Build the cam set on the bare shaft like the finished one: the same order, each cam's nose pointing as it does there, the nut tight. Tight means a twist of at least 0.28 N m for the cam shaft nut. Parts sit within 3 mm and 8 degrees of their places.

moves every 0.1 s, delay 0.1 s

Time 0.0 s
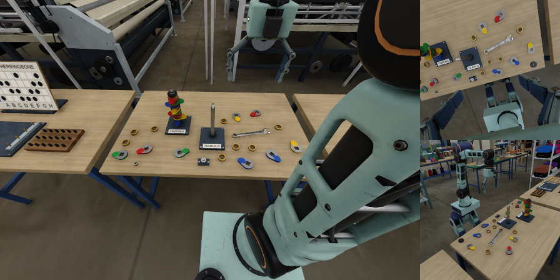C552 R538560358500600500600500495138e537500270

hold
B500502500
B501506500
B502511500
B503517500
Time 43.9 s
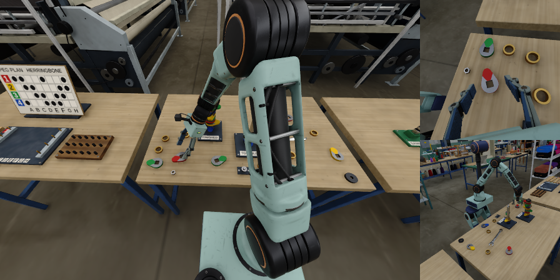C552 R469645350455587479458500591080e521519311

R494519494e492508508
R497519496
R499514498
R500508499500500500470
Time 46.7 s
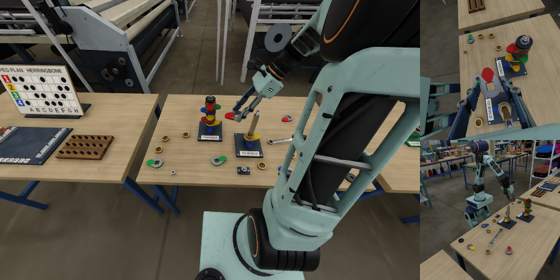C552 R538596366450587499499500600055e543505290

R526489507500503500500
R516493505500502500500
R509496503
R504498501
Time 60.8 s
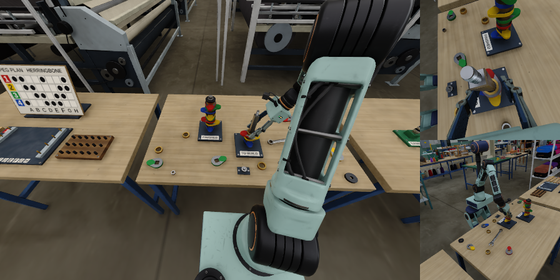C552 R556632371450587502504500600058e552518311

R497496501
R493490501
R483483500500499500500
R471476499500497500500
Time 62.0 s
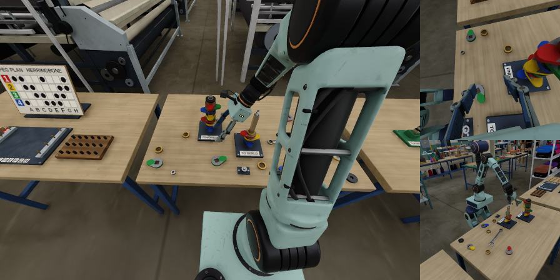C552 R510624359450587496491500600078e536507295

R443519481500498501500
R442518482500498501500
R442517484
R442517484500499500500
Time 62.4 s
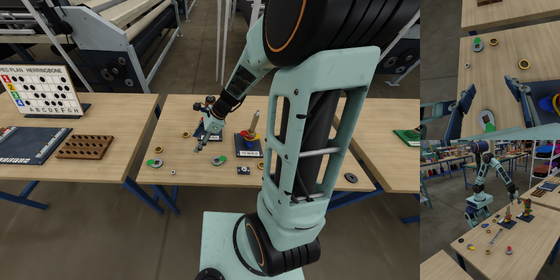C552 R481633350450587494488500599080e528508295

R441517484e476507508
R442516486500499500500e474509508
R444515487e475510509
R448514488500499501500e477511508
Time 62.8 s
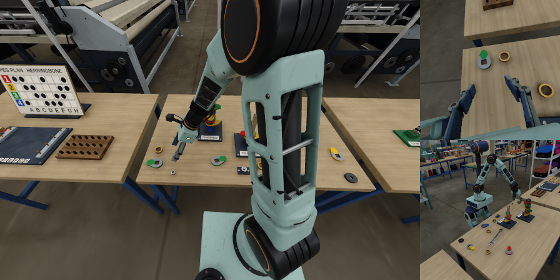C552 R459639344451587493487501599080e520511297

R458511490501499501500
R469508492
R481504496
R489503498
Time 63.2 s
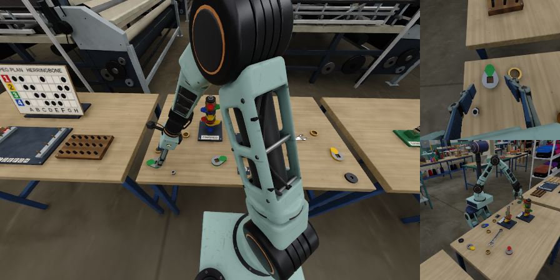C552 R442644339451587493486500599080e511515300

R494502499
R498500500
hold
hold
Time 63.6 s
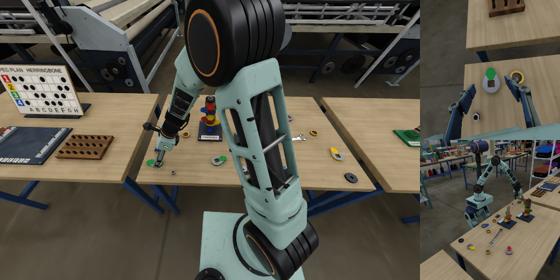C552 R440644339451587493486500599080e509516300

hold
hold
R496507499500499500500
R492515499
R492519500
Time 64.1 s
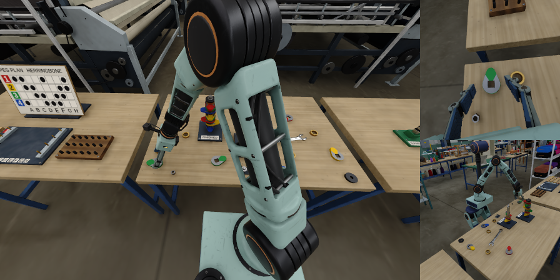C552 R438647339451587493485500599080e508518303

R496519500
R498513499
R499508500500500500470
hold
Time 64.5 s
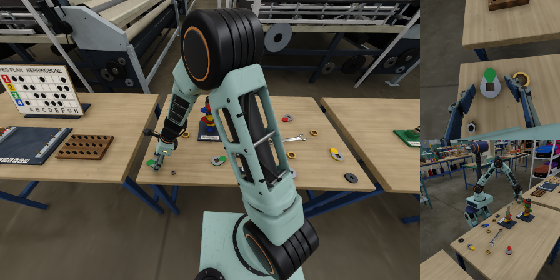C552 R437653339451587493485500599080e507521306

hold
hold
hold
R500500500
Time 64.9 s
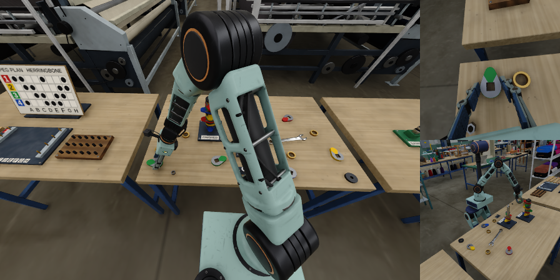C552 R437654339451587492485500599055e506521307

R501499500
R502494501
R506488502500502500500
R516482504500506500500
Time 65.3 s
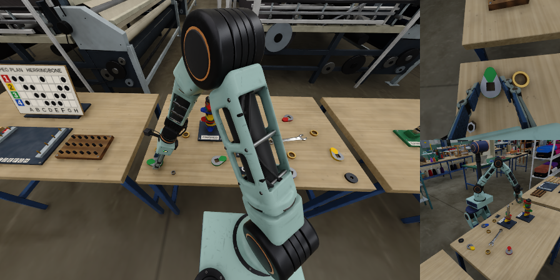C552 R438652339451587493485500599055e507521306

R527477508500510500500
R539474513500514500500
R546474515500517500500e524478474
R549474515500519500500e524480472
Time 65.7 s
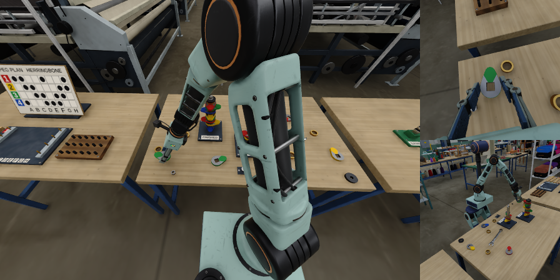C552 R454641344450587504506499600055e517511296

R549474515499519500500e523482471
R550475516499519500500e521485471
R551474516500519500500
R550473516500519499500
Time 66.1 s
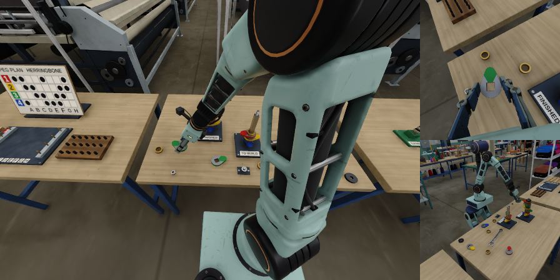C552 R475630351453586517535500594055e528504283

R548473515500519499500
R549472516500519499500
R548471515500518500500
R549470516500519500500
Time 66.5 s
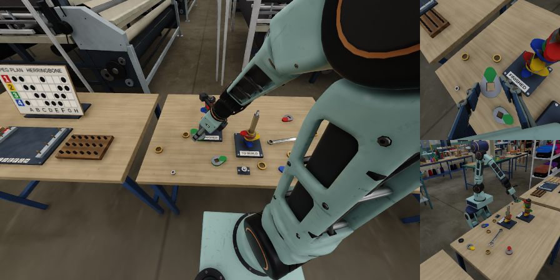C552 R496617357459586530559500581055e535500270

R548470517500519499500
R548469517500519499500
R548468516500520499500
R548469516500520500500
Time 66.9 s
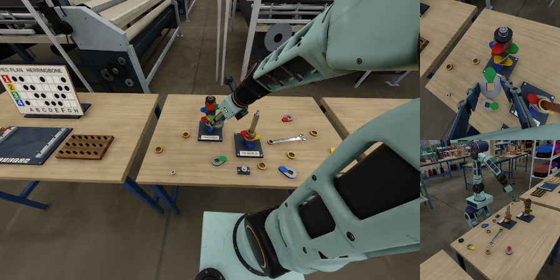C552 R514606363468587538577500563055e539499263

R548471517500520500500
R549474518500520499500
R548479516500520499500
R542486514501517499500
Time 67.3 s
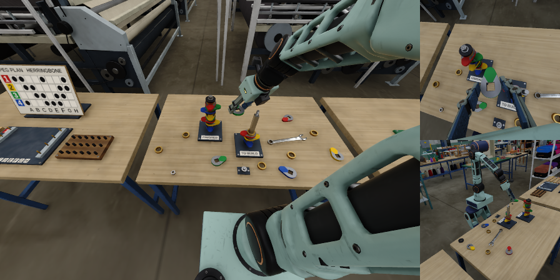C552 R538593371483587546594501534055e541499258

R535491512501514500500
R523496508500510500500
R514498505500507499500
R508499503
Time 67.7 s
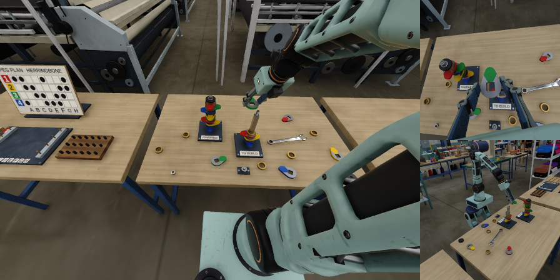C552 R549591375491587549598500518055e541499260

R504499501501501500500
hold
R501499500500501500500
hold
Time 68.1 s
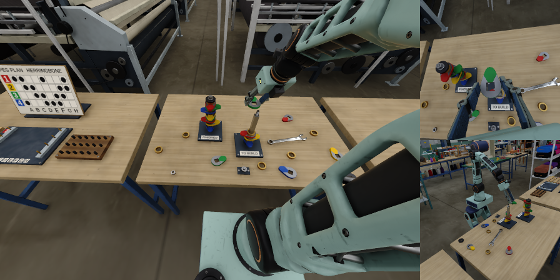C552 R550591375492587549599500517055e541499260

hold
hold
R505500495
R510501490
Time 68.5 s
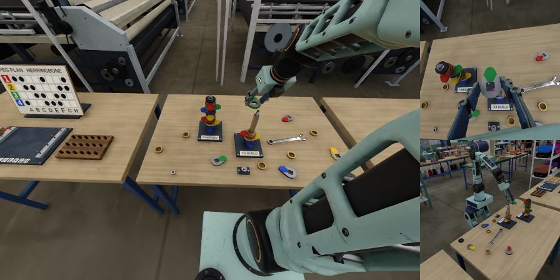C552 R551591374492587549599500517055e541499259

R512505488500501500500
R509510490
R505515494500501500500
R503517497
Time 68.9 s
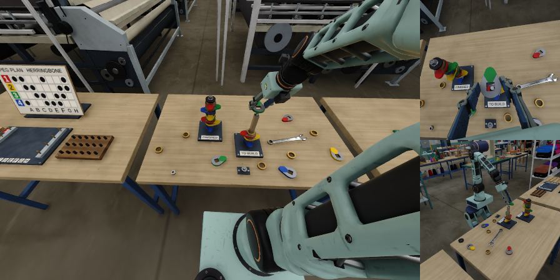C552 R555595371492587549599500516055e541499258

R501516499
R500514500
R499513500
R500515500
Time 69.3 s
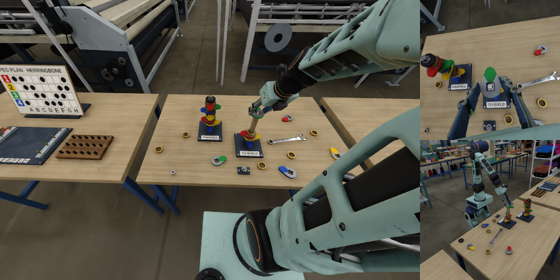C552 R555602370492587549599500515055e541499261

R500524500
R499532500
R499539500
R500540500
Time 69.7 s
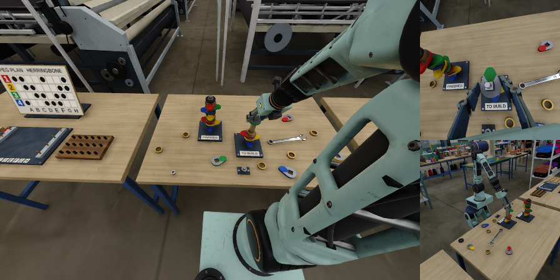C552 R555613371492587549599500515055e541500267

R500535499e496505529
R500526499e497505522
R500516499
R500509499
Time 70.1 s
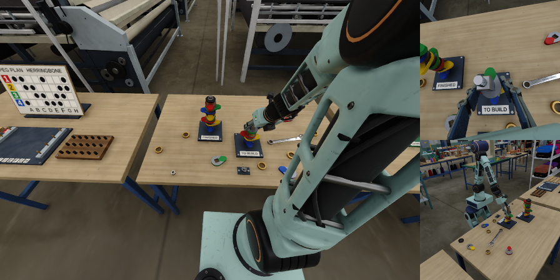C552 R555627370493587549599500515055e540502280

R500504500
R500502500
hold
hold
